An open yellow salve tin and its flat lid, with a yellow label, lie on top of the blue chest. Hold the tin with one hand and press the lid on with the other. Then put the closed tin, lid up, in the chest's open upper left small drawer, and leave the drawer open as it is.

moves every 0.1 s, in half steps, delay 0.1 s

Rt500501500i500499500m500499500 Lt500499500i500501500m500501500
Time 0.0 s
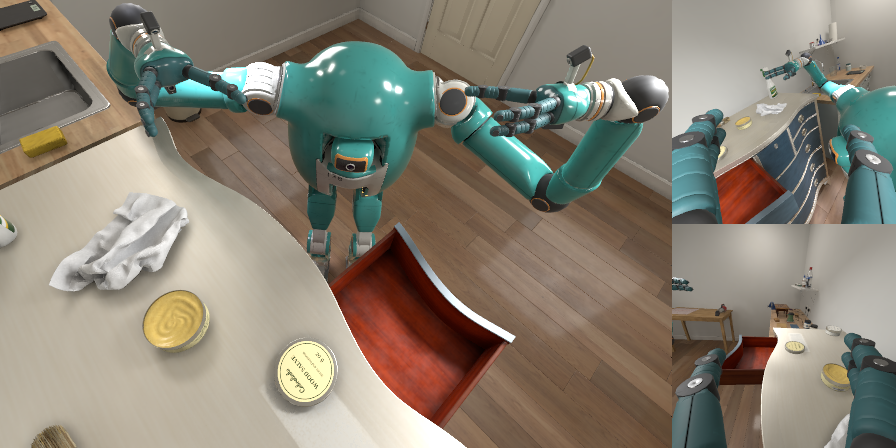C558 R443587354560510421422488439126t500425646i512574647m488574647e374638434 L561586360401511502506532595126t500575645i512426647m488426647e632652367

R499502496500502500500t500505500i500495500m500495500 L494504492502496499500t500495500i500505500m500505500
R495504488503504500500 L483508480505492496500t500497500i500501500m500501500
R492506478504508502500t500504500i500496500m500496500 L471514464508486491500t500492503i500506502m500506502
R490510469506510501500t500503501 L457520448511480485500t500498500i500502500m500502500
R487514462507512502500t500509503i500494502m500494502 L450526440513474484500t500494501i500506501m500506501
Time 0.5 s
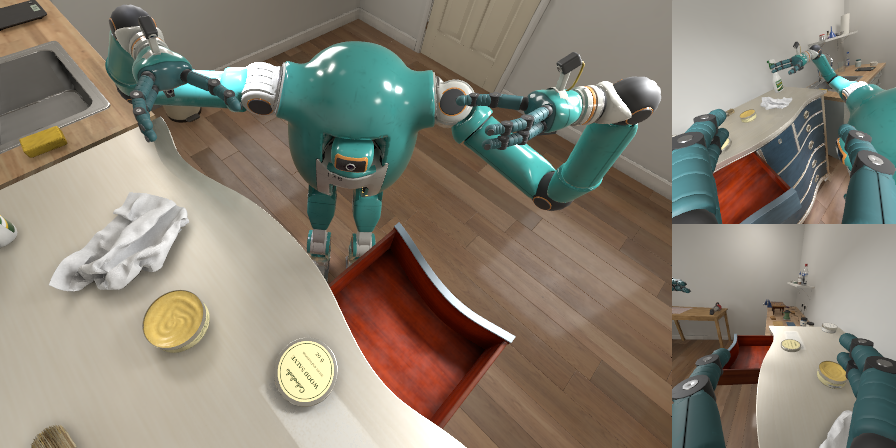C558 R442588350557512418419489442120t500431646i512568647m488568647e374636434 L556588354402516495499527596122t500569647i512430647m488430647e633651368

R484518456508516501500t500501500i500499500m500499500 L448528437516472484500t500489502i500509502m500509502
R483524452510518502500t500505501i500495501m500495501 L447526432516472484500t500502499i500498499m500498499
R483528452510518502500t500497499i500501500m500501500 L446526431514472483500
R483532452508518501500t500504500i500497500m500497500 L444528432514472483500i500495498m500495498
R485534453508516501500t500496498i500503499m500503499 L444528432516472484500
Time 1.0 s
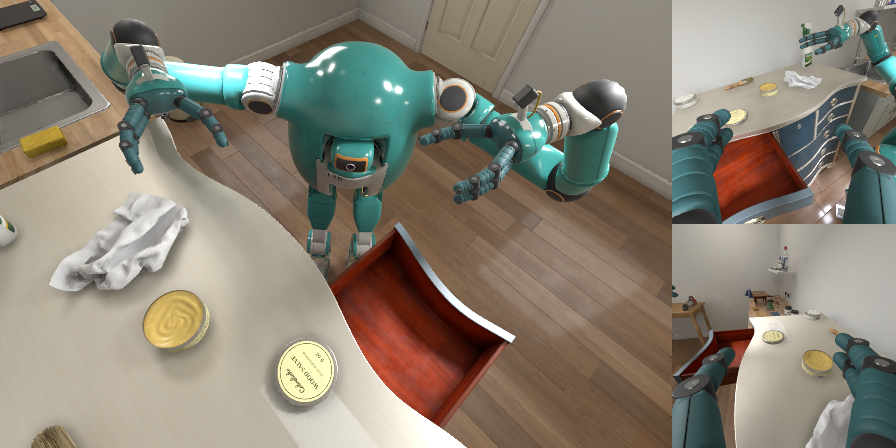C558 R437595337543520412411492454113t500435647i512565648m488565648e374629433 L542596335409534475479515596118t500568646i512432647m488432647e634639366

R486538457507516502500 L444526432516472484500
R485542460507516502500 L444526432514472483500
R487546462507514502500 L444528432514472483500
R488548463507512502500 L444526432514472483500
R489548465507512502500 L444526432514470483500
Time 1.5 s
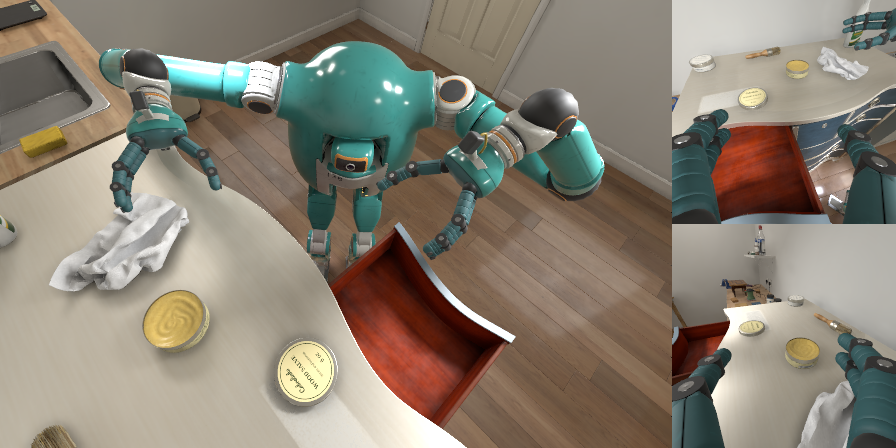C558 R433606325530527409406493467118t500432645i512567647m488567647e374624432 L527604316425552460456507590121t500570646i512431647m488431647e624626357

R492546465506510501500 L443526433513470484500
R495546463506508501500 L441528432514472483500
R495546460506508501500 L444528432516472484500
R497544458503508500500 L441528432516472484500
R498542457503506500500 L443528433514472483500
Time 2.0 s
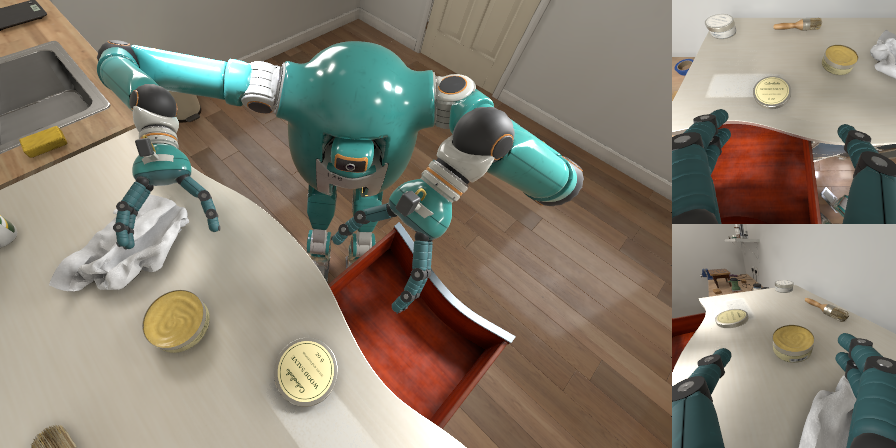C558 R431619315522533408403494475118t500432645i512567647m488567647e376617428 L512612296446569451435503576121t500570646i512431647m488431647e603616346

R502540455503504500500 L444532432513472484500
R504536455503504500500 L442538429513474484500
R505530459 L447546432510480487500
R505526465500502500500 L453554440505486491500
R506518472 L467554454503492495500
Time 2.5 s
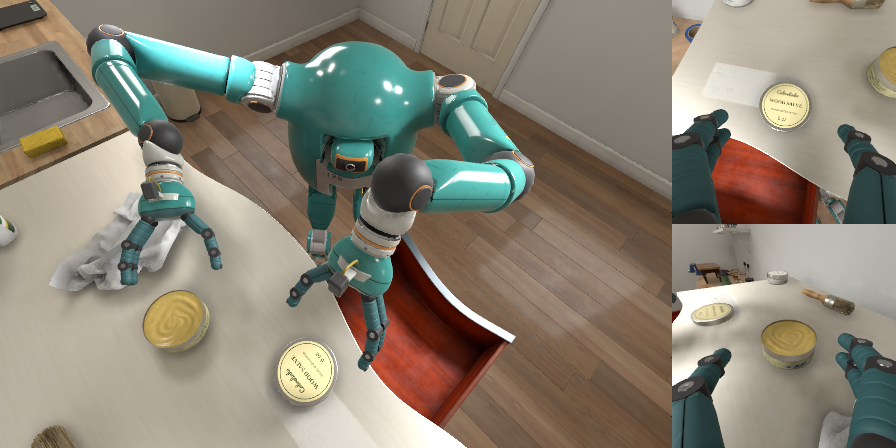C558 R432629303519534408403494478118t500432645i512567647m488567647e380605420 L498623278468581451420505560121t500570646i512431647m488431647e575609341

R505512481 L477542469502496499500
R504508489 L489526483
hold
hold
hold
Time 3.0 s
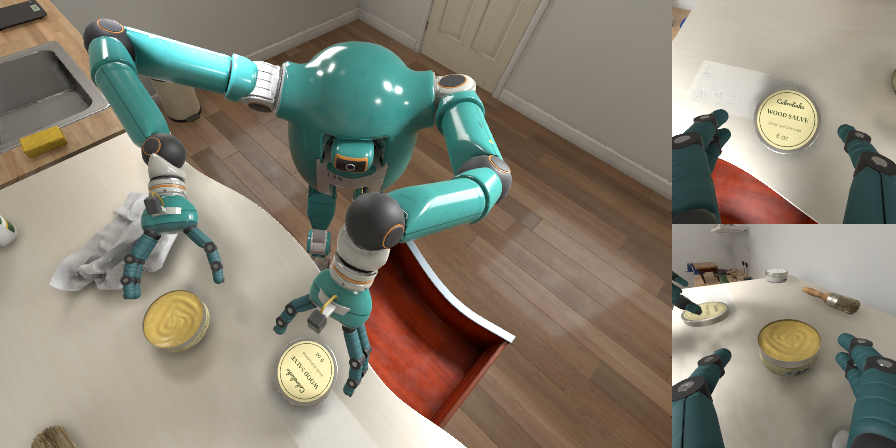C558 R433631299518534408403494478118t500432645i512567647m488567647e384599415 L494631272470582451419505558121t500570646i512431647m488431647e567612341

hold
R500510484t500503500i500497499m500497499 L492512494t500498500
R500520469t500506501i500498500m500498500 L487524487t500495501i500504501m500504501
R500530456t500503500i500498500m500498500 L483532483t500498500i500503500m500503500
R502534452t500504501i500498501m500498501 L483534483t500496501i500504501m500504501
R504528463t500507501i500494501m500494501 L487528487t500500499i500500499m500500499
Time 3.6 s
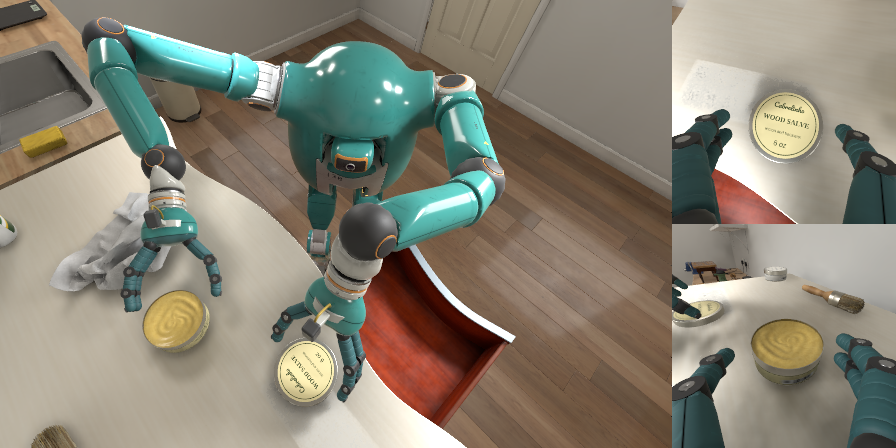C558 R433635293518534408403494479112t500436646i512565647m488565647e387596410 L491635270470582451419505558116t500566646i512434647m488434647e564614341

R502520477t500500501i500499500m500499500 L492518494t500497501i500502501m500502501
R501516489500500500500t500497499i500501499m500501499 L496512498t500502499i500499499m500499499
R502516493i500503499m500503499 L497514497i500499500m500499500
Lt500502499
R500506500
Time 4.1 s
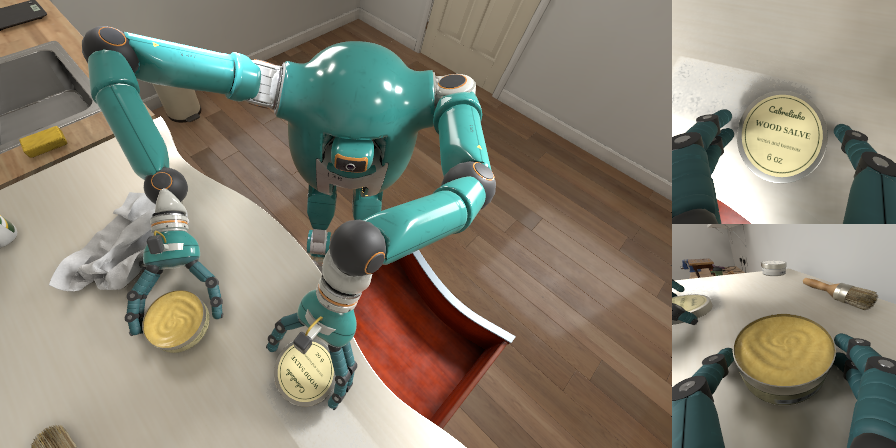C558 R433641287518534408403493478110t500436646i512563647m488564647e390596403 L489641267470582451419505558114t500566646i512435647m488435647e562616341

hold
hold
R497498500
R499492498t500506500i500496500m500495500 Lt500495500i500504500m500504500
R499492498t500507500i500495500m500494500 Lt500494500
Ri500495500 Li500504500m500505500
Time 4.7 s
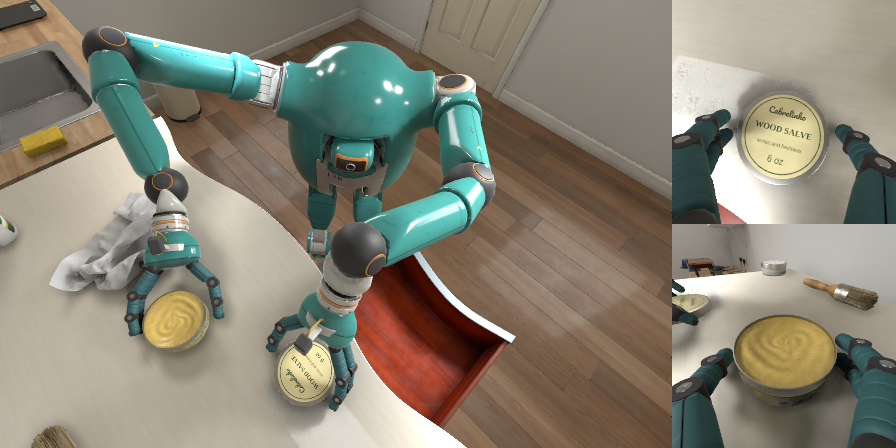C558 R433640286518534408403493479110t500436645i512563647m488563646e390596403 L489641267469582451419504558115t500567645i512435647m488434647e562616341

Ri500495500m500494500 Li500504500m500505500
Ri500495500m500494500 Li500504500m500505500
Rt500501500i500495500m500494500 Lt500498500i500504500m500505500
Rt500502500i500495500m500494500 Lt500497500i500504500m500505500
Rt500503500i500495500m500499500 Lt500496500i500504500m500506500
Rt500504500i500495500 Lt500496501i500504500
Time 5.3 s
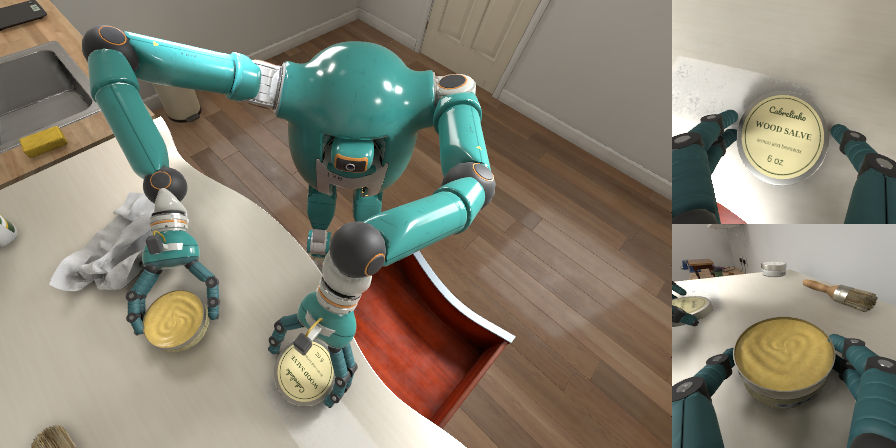C558 R433640286518534408403494479094t500443645i512554646m488553646e390596403 L489641267470582451419505558103t500561645i512442647m488441646e562616341

Rt500499500i500499500m500498500 Lt500496501i500504500m500506501
Rt500503501i500496501m500495501 Lt500498501i500504500m500502501
Rt500508501i500493501m500492501 Lt500501500i500505500
Rt500511501i500491501m500491501 Li500505500m500501500
Li500505500
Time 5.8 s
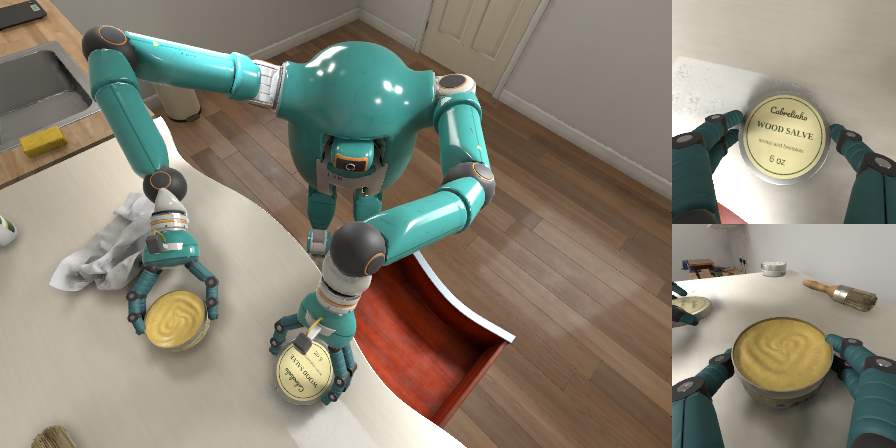C558 R433640286518534408403494479091t500444646i512552647m488552647e390596403 L489641267470582451419505558097t500559646i512448647m488443647e562616341

Rt500512500i500491500m500491500 Li500505500
Li500505500
Rt500511500 Li500505500
Li500505500
Li500501500
Lt500492501i500502500m500504501
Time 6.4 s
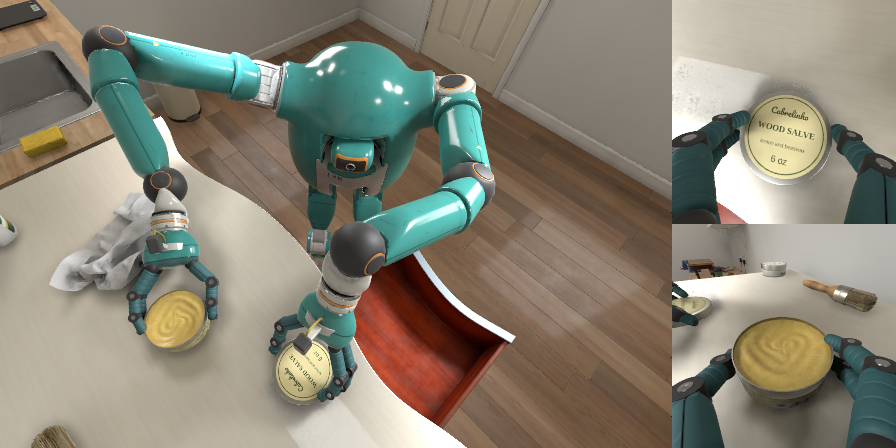C558 R433640286518534408403494479089t500445645i512551647m488551647e390596403 L489641267470582451419505558094t500561645i512456647m488444646e562616341

Lt500488501i500505500m500507501
Lt500485501i500508500m500510501
R500498500 L500500500t500488501i500511499m500510501
R505492503500496500500 L498486504t500488501i500512499m500511501
R512486508500494500500 L495468512
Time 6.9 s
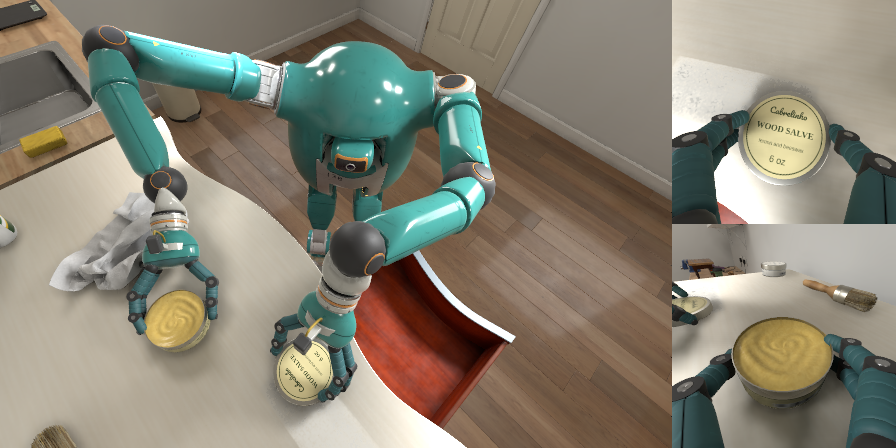C558 R433640287518534408403494478089t500445645i512551647m488551647e390595403 L489641267470582451419505558091t500558646i512454647m488444647e562616341

R521482516500490500500 L490446526
R529486523500486500500 L486440540500504500500
R537492529500482500500 L480450555500510500500
R545498533500478500500e487510513 L475470567500514500500e512496498
R545500533500478500500e488516510 L470486577500518500500
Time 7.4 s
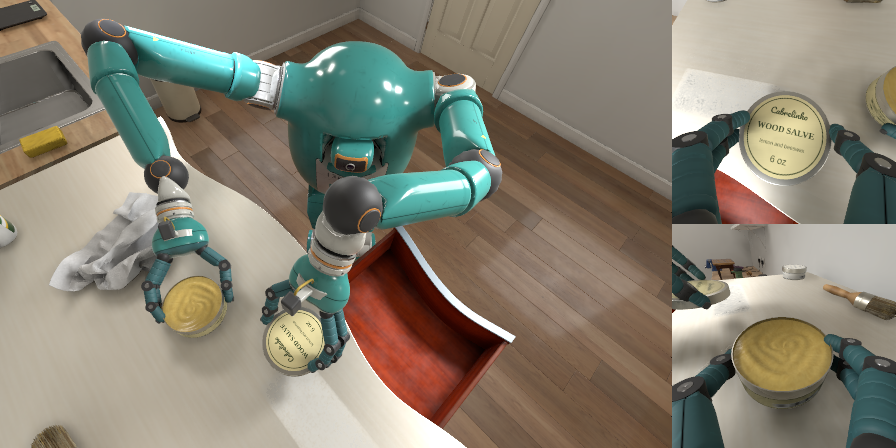C558 R443637293532534412407493464089t500445645i512551647m488551647e389595407 L484627280467582453423505563091t500558646i512455647m488445647e563610342

R544500531500478500500e492508509 L467496579502520499500
R539500528499480498500e498500507 L468500581502522499500
R530504524502484499500e499496506 L469500582501522502500
R521508516502488499500 L471502578501520502500
R516508510500492500500 L470500574500520500500
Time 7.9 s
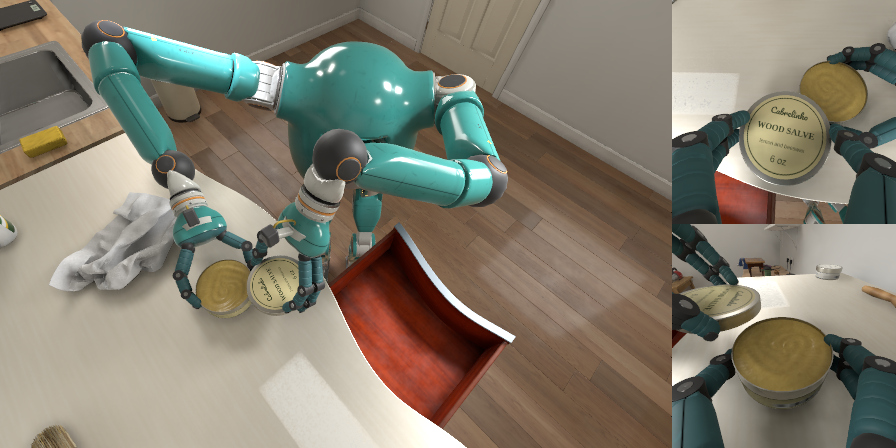C558 R452637300546534418414494450089t500445645i512551647m488551647e388596408 L476627300459581459435505576091t500558646i512455647m488445647e565612341

R512516508500494500500 L476504559502516499500
R511514507t500509501i500494500m500493500 L485500541502510499500
Rt500503500i500498500m500498500 L492500519
Rt500499500i500501500m500501500 L497500505501502502500
Rt500498500i500502500m500502500 L500500500
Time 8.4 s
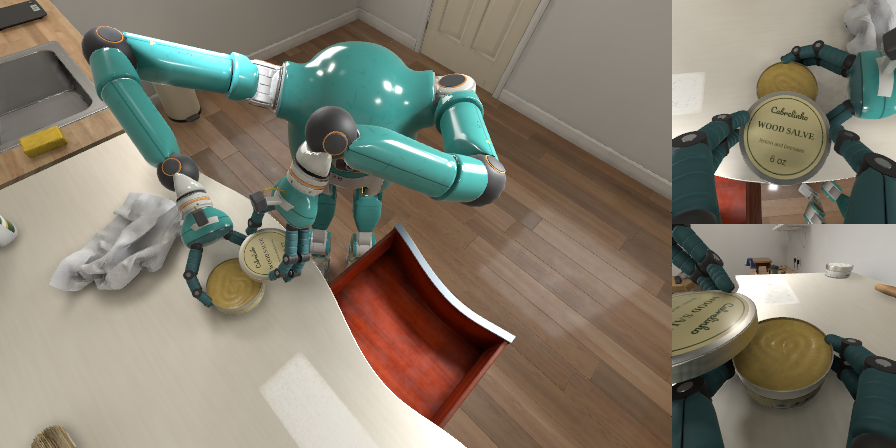C558 R455640302548534419416494447091t500444645i512552647m488552647e386599408 L472627312456582464443506582091t500558646i512455647m488445647e564612341

Rt500497500i500503500m500503500
R500502500t500496500i500504500m500504500
Rt500491500i500511500m500511500
Rt500493500
hold
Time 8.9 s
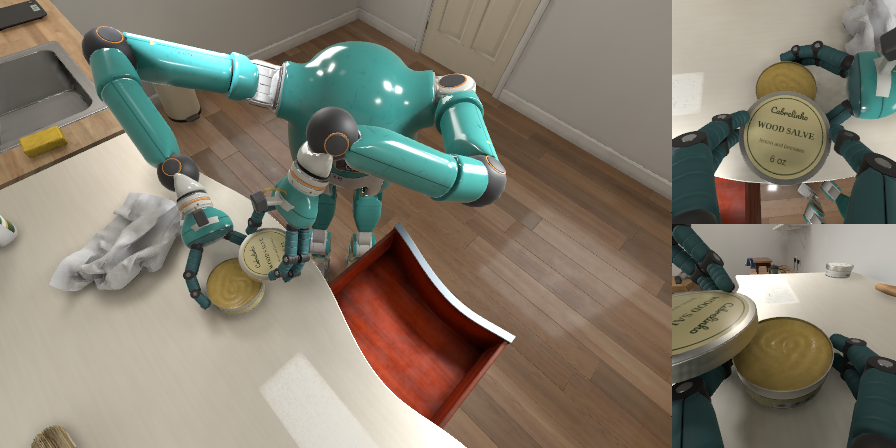C558 R455640302548534419416494447106t500437645i512560647m488560647e386599408 L472627312455582464443505582091t500558646i512455647m488445647e564612341

hold
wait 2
Rt500501500
hold
hold
L488502492
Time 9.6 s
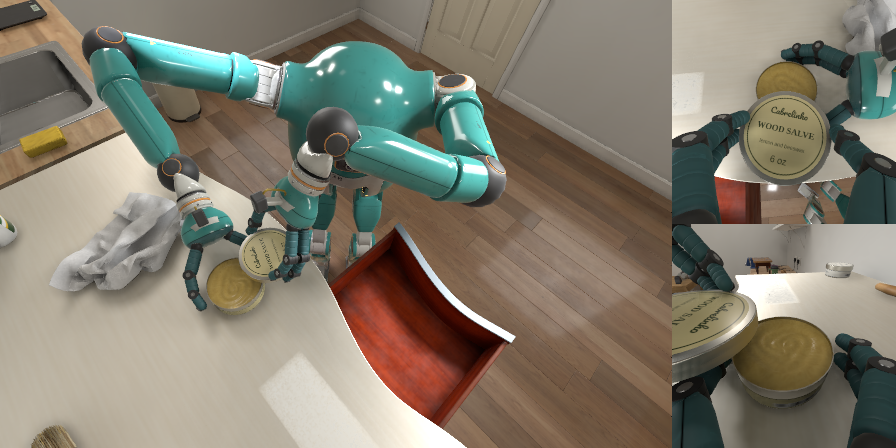C558 R455640302548534419416494447112t500435645i512564647m488564647e386599408 L472627312455582464443505582091t500558646i512455647m488445647e564612341

L476504483
L463504474498500501500
L452504467
L453508468498500501500
L461510472
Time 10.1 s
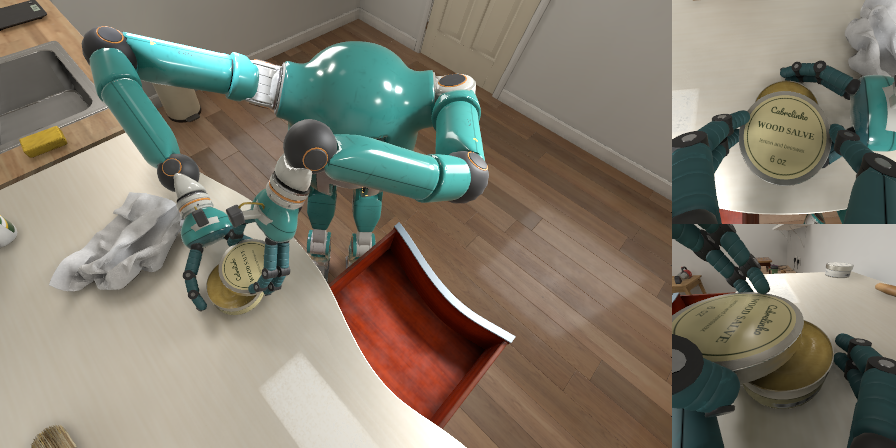C558 R455640302548534419416494447112t500435645i512564647m488564647e386599408 L463628306454581464444505582091t500558646i512455647m488445647e557611343

L473512480
L483514488498500501500
L492510494
L499502498498500501500
L500500500
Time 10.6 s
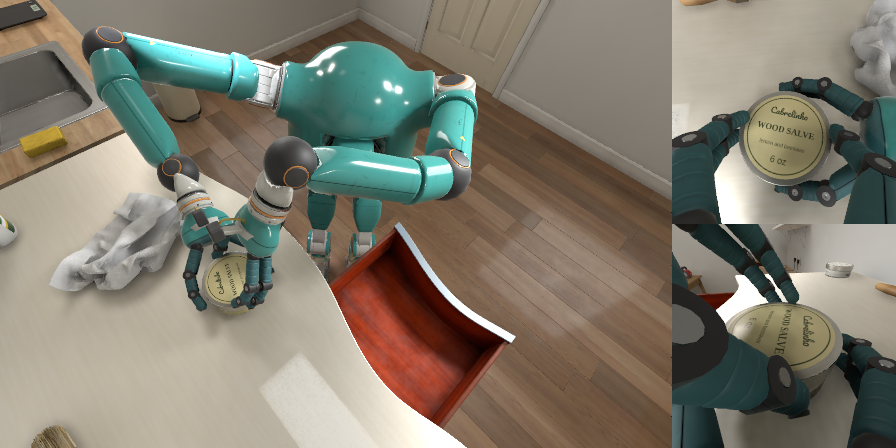C558 R455640302548534419416494447112t500435645i512564647m488564647e386599408 L457631302454581463444505582091t500558646i512455647m488445647e550612344

hold
hold
L498502501
L497506500
L497510500
L500512500m500508500
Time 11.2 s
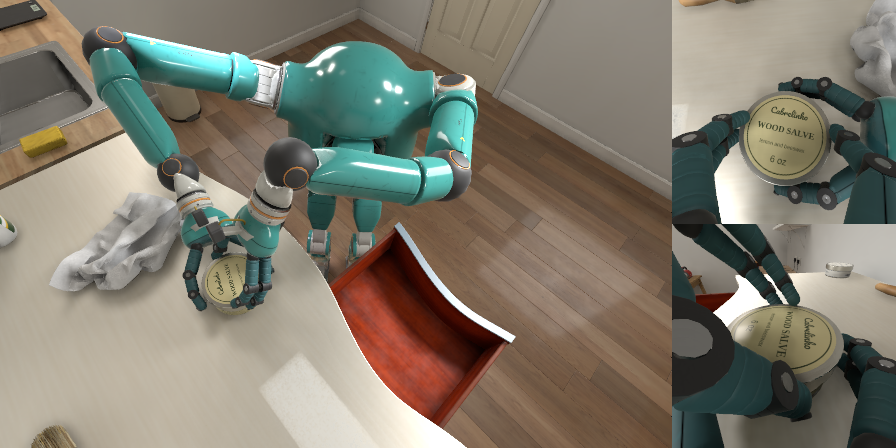C558 R455640302548534419416494447112t500435645i512564647m488564647e386599408 L457632302454581463443505582091t500558646i512455647m488445647e550612344

L500512500
L502510499
L500510500
L500510500
L500512500
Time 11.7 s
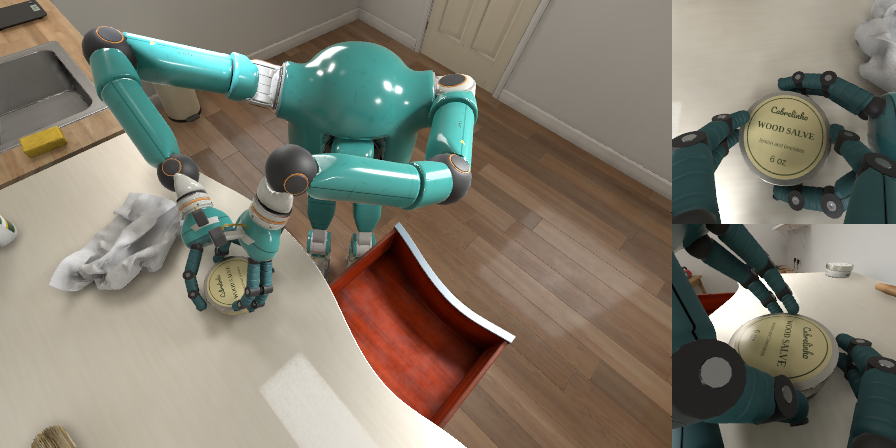C558 R455640302548534419416494447112t500435645i512564647m488564647e386599408 L457634302453580463444505582091t500558646i512455647m488445646e550614344

L500500500
hold
hold
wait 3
Rt500505500i500495500m500495500
hold
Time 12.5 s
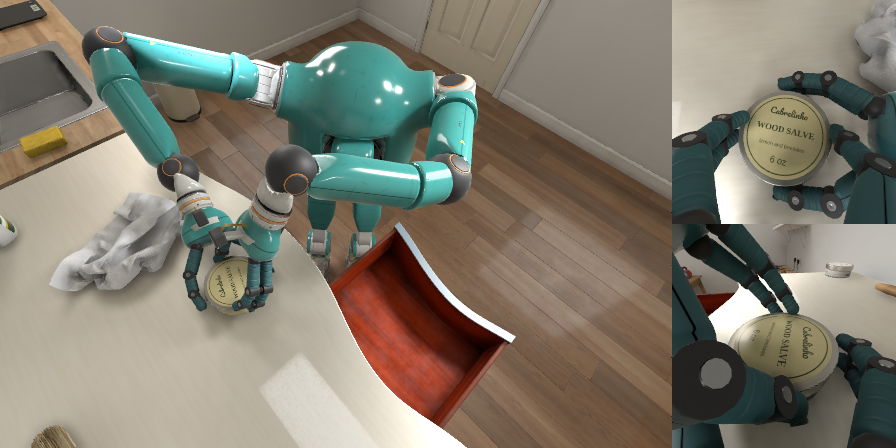C558 R455640302548534419416494447112t500435645i512564647m488564647e386599408 L457635302454581463443505582091t500558646i512455647m488445646e550614344

Rm500495500
Rt500502500i500495500m500495500
Rt500502500i500495500m500495500
Rt500502500i500495500m500495500
Rt500503500i500501500m500495500
Rt500503500i500501500m500495500
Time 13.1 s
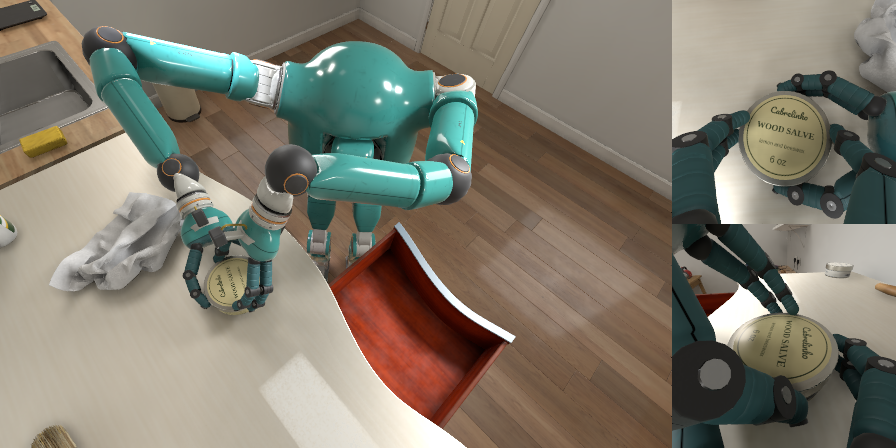C558 R455640302548534419416494447097t500441645i512556647m488555647e386599408 L457635302454581463444505582091t500558646i512455647m488445646e550614344

Rt500504500m500495500
Rt500499500m500499500
Rt500502500i500497500m500497500
Rt500507501i500494501m500494501
Rt500511501i500491501m500491501
hold
Rt500510500i500492500m500490500
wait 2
Rt500510501i500492501
hold
Lt500483500i500515499m500512501
L500506500t500474499i500521497m500519500
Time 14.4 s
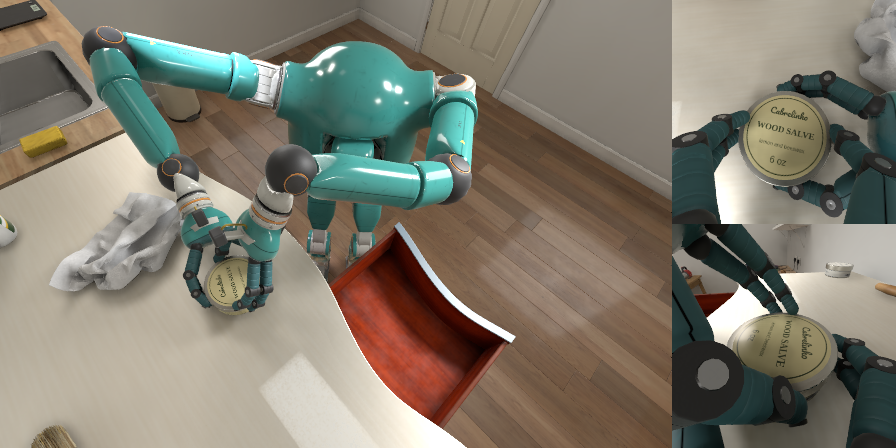C558 R455640302548534419416494447091t500445646i512555647m488551647e386599408 L457634302454581463444505582091t500558646i512455647m488445646e551614344

L500510500t500471499i500523497m500521500
L499514498t500471499i500525497m500522500
L499518498i500526497
L499522498
L499526498
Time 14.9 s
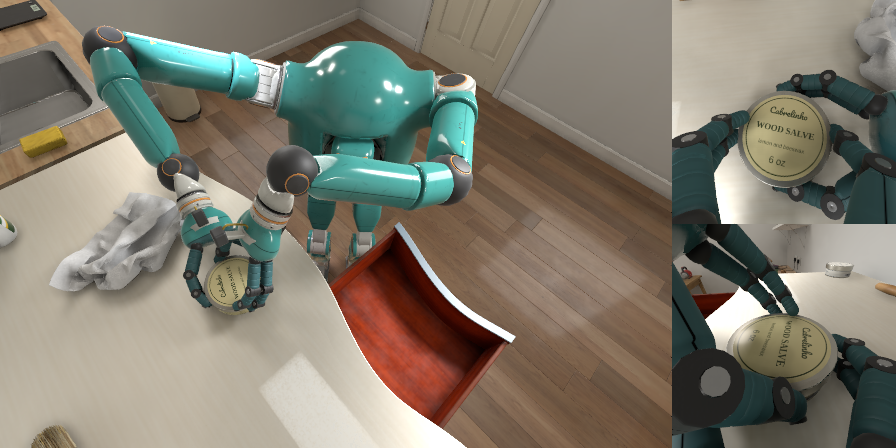C558 R455640302548534419416494447091t500445646i512555647m488551647e387599408 L457635302453580462444506582089t500556645i512454647m488446646e551615343

L502528499
R499500498500500500500 L499500498500500500500t500471498i500523497m500523500
L499500498503500497500
hold
R500500500
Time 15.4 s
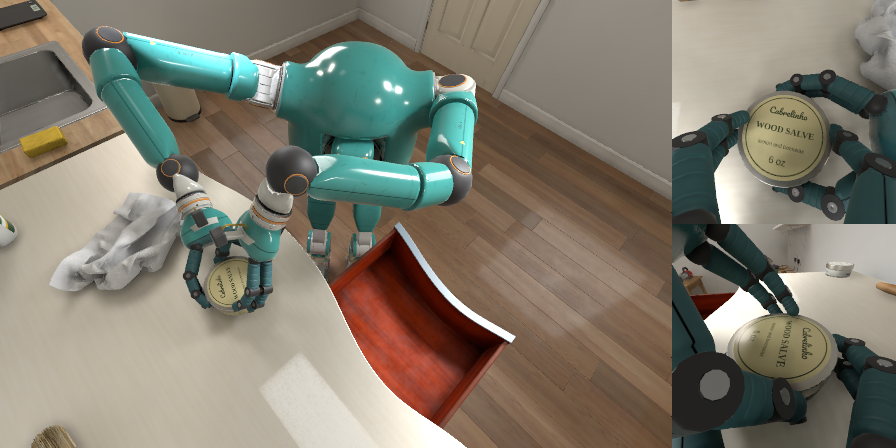C558 R455640301549534420416494447092t500445646i512556647m488551647e387599408 L457635302453580462444506582089t500556645i512454647m488445646e551615343

hold
hold
L500496500503500500500
L500492500
L500492500
L500492500
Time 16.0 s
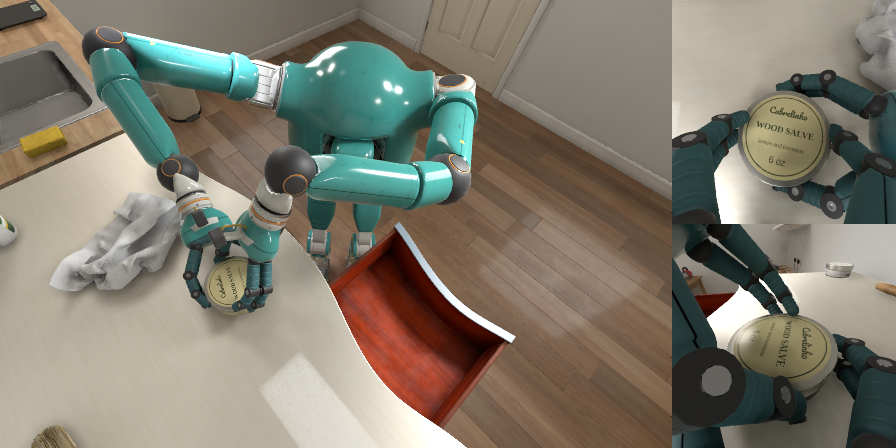C558 R455640301549534420416494447092t500445646i512555647m488551647e387599408 L457635302454581463444505582089t500556645i512454647m488445646e550614344

hold
hold
R500500500
hold
hold
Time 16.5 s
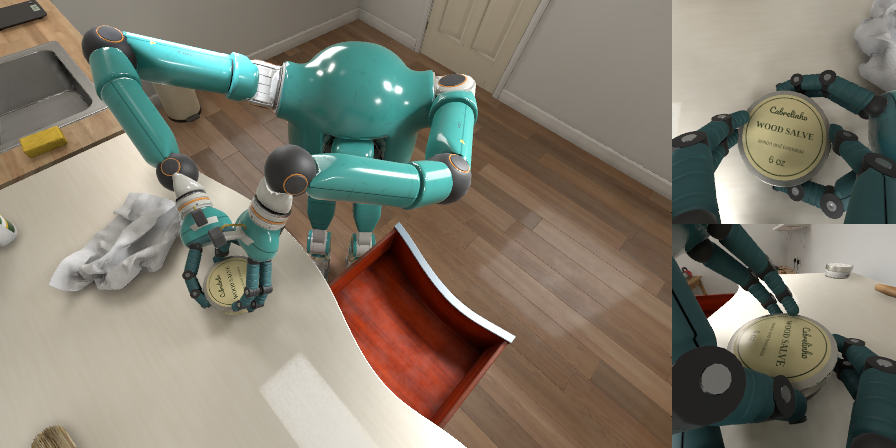C558 R455639301549534419416494447092t500445646i512555647m488551647e387598408 L457634302454581463444505583089t500556645i512454647m488445646e550614344

hold
Rt500509500i500493500m500492500
Rt500504500i500497500m500497500
Rt500499500i500501500m500501500
Rt500498500i500502500m500502500
Rt500497500i500503500m500503500
Rt500496500i500504500m500504500
Rt500495500i500505500m500507500
Ri500502500
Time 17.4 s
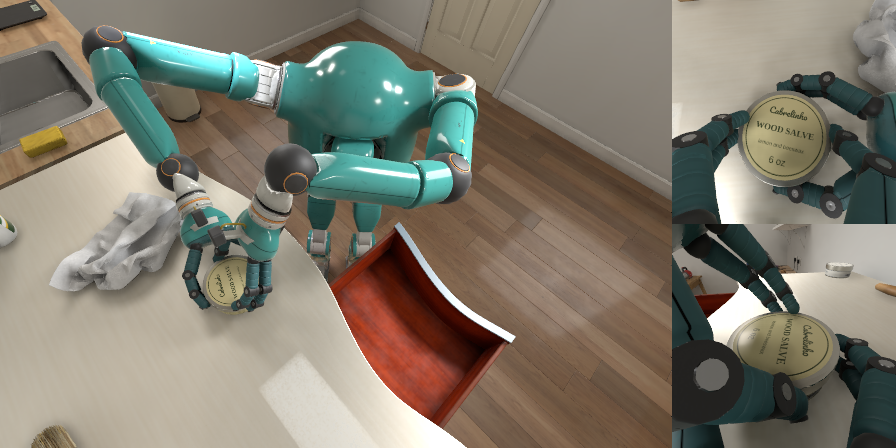C558 R455640301549534420416494447100t500440646i512560647m488555647e387598408 L457634302453580463444505583089t500556645i512454647m488445646e550614344

Rt500498500
hold
R498500501t500499500i500501500m500502500
R492496512500504500500t500491500i500509500m500510500
R482492528500512500500t500492500i500510500m500510500 L501498502
R467478542498520501500t500493500i500507500 L507484499
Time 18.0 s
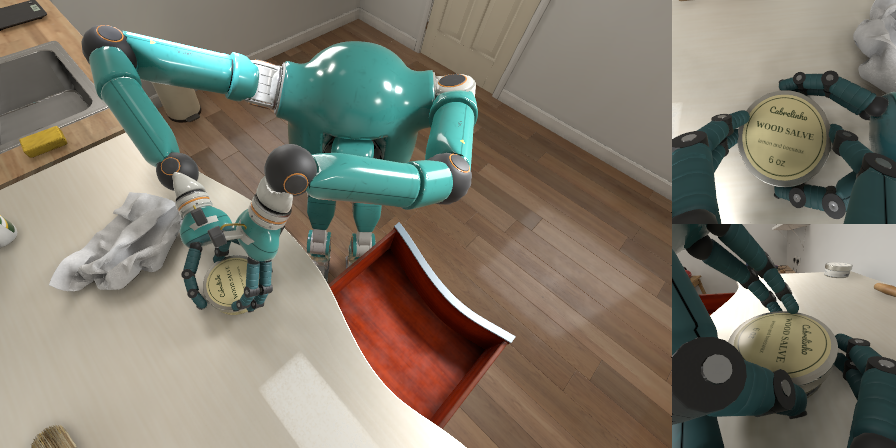C558 R454639302548534419415494448111t500435646i512564647m488563647e386598409 L457634301453580463444505583089t500556645i512454647m488445646e550614344

R457464551500528500500 L516466497
R455450543500530500500 L539452494500498500500
R455442524501530502500 L562450488
R464446506501526502500 L584466483
R477458498500518500500 L599486478
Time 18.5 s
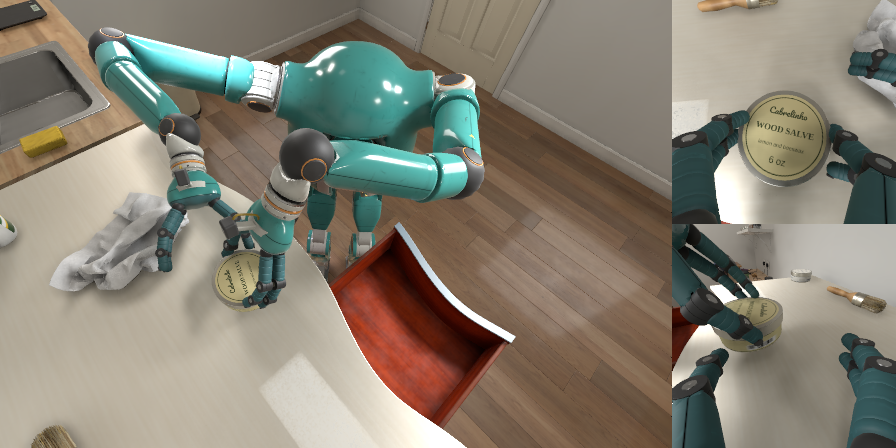C558 R442629313526534410405494470125t500428646i512571647m488571646e379608422 L465625300454580463443505582089t500556645i512454647m488445646e556609343

R487476497500510500500 L603498477502498499500
R496490498 L603498477
L603498480500498500500
L604500479500498500500
L604500479502498499500
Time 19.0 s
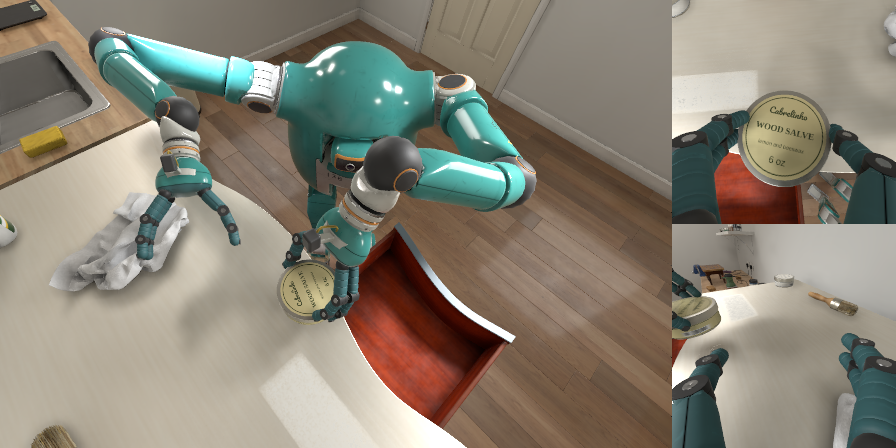C558 R439623313518534408403494478125t500428646i512571647m488571646e379607422 L493623294454580462442506581089t500556645i512454647m488445646e580612341

L604500479502498499500e571518511
L603498477500498500500
L604500479500498500500
L598514481
L591534482500498500500
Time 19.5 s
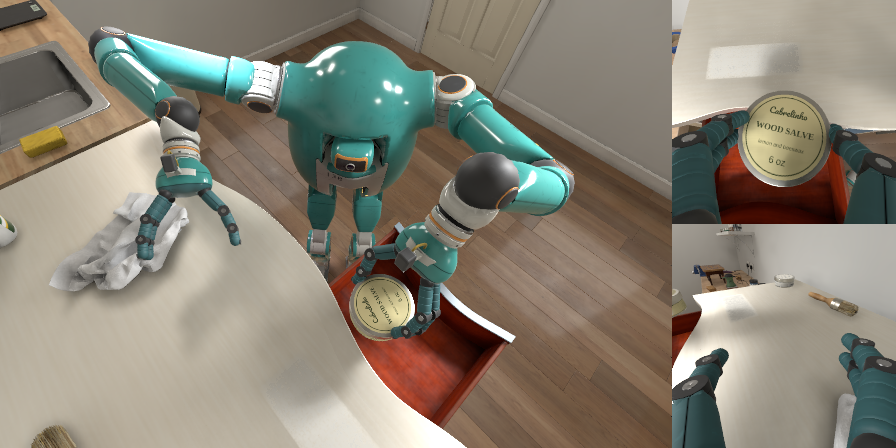C558 R439623313519534408403494478125t500428646i512571647m488571646e379607422 L522623288455580461440505580089t500556645i512454647m488445646e601617345

L567560484
L541580490502498499500
R498500501 L517594496
L504596499
L500594500
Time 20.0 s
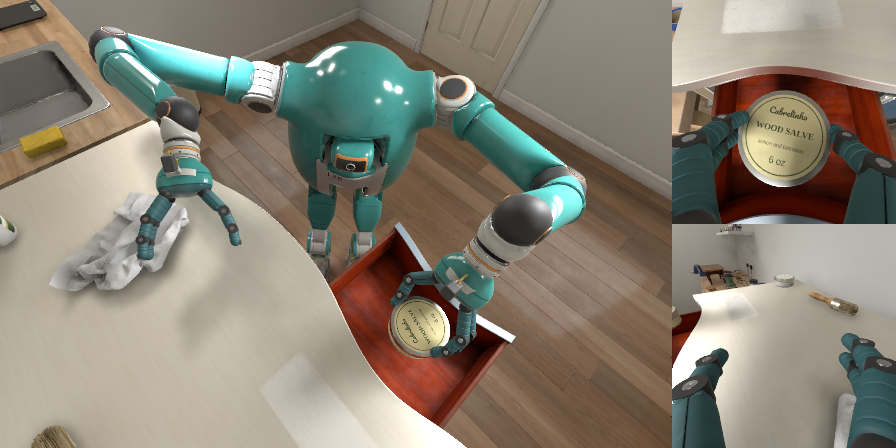C558 R439623313518534408403494478125t500428646i512571647m488571646e379607422 L538641285456581461439505579089t500556645i512454647m488445646e615628350

L501592502
L501576502
L500554500
R500500500 L498528501
L498508501
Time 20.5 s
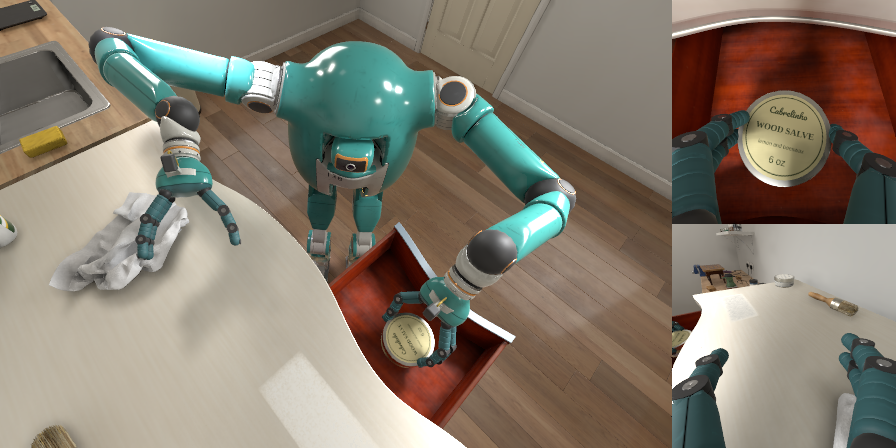C558 R439623313518534408403494478125t500428646i512571647m488571646e379607423 L538663285456581461439505579089t500556645i512454647m488445646e618639353

L500500500
hold
hold
L501502502
L501506502
L500510500
